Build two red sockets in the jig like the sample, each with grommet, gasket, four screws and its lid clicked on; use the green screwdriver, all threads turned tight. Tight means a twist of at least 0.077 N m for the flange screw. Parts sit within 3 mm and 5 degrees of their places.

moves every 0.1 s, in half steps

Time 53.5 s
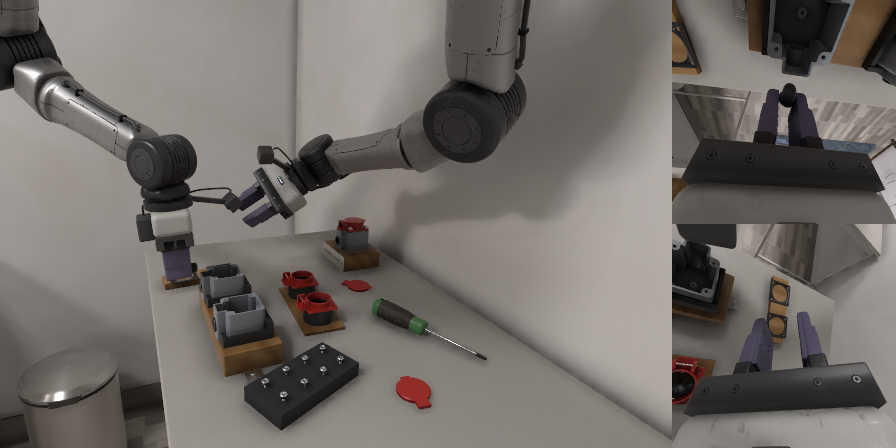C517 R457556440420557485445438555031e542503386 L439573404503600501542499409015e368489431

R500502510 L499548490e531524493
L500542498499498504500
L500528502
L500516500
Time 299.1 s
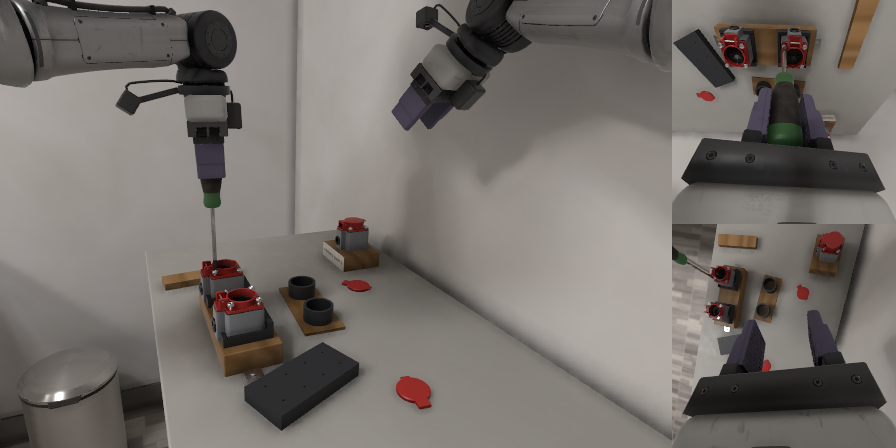C517 R528508412452574547570499572050e568479311 L454531405503600501472500596029e404486339

L500506500500504500500
L502514500500510500500
L502514500500546500500
L502506500500590500500e426524570
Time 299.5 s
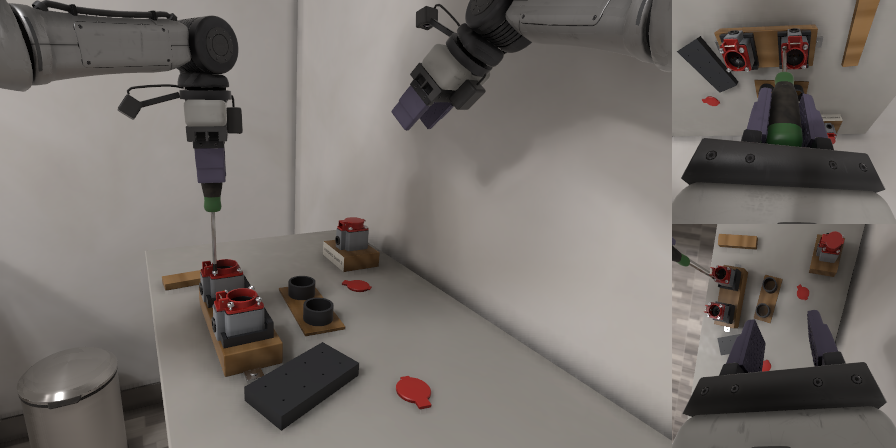C517 R528508412452574547570499572050e568479311 L454532405503600500485500599029e401487341

L500504500500616498500
L498506500500624498500e411520609
L500506498502626498500
L500506498502626498500
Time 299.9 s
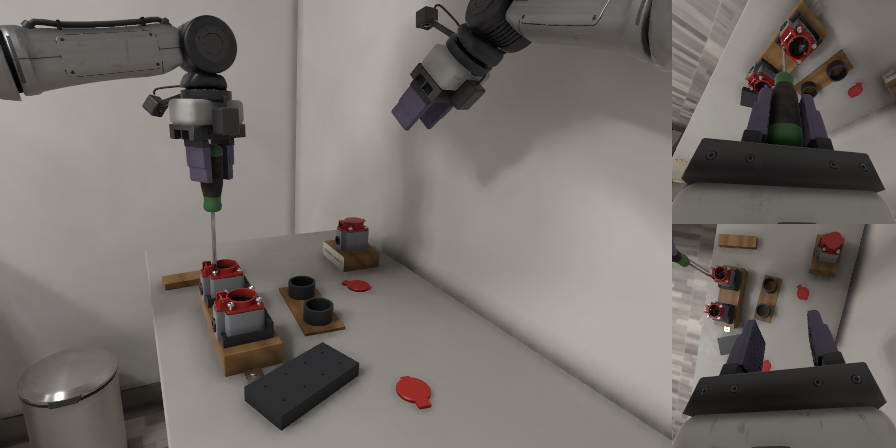C517 R528508412452574547570499572050e568479311 L454532405502600497565501576029e384492362

L500506500502626500500e445502618
L500506500502626500500
L498506502500624498500
L498506502502624498500
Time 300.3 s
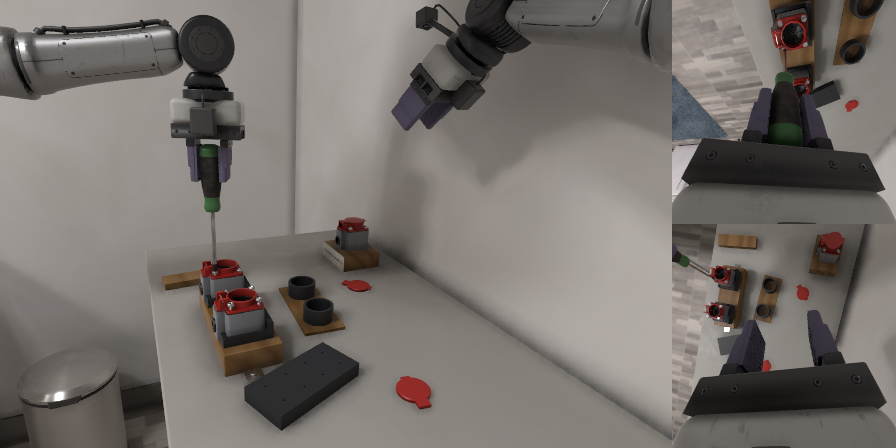C517 R528508412452574547570499572050e568479311 L453532405499600496600500497029e375491385

L498506502502626498500
L500506502502626498500e490482605
L500506502502626498500
L500506502502626498500
